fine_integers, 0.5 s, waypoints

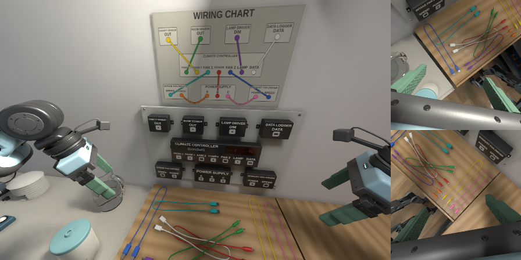R 429 -270 320, 22 30 -93, 82 -58 1, 110. L 425 295 312, 20 -31 -93, -75 -66 6, 110. Base. Head 8 25. Camera 182 12 594, 90 12 -42, 13 -99 0
42920,-26966,32039,-26055,-13516,-5055,11000,42465,29489,31189,26434,-11775,4606,11000,0,0,0,1311,4299

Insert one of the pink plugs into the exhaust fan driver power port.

42912,-26956,32132,-26116,-13508,-5183,11000,42879,26955,31725,26098,-13343,4874,11000,-77,46,-3,1311,4298
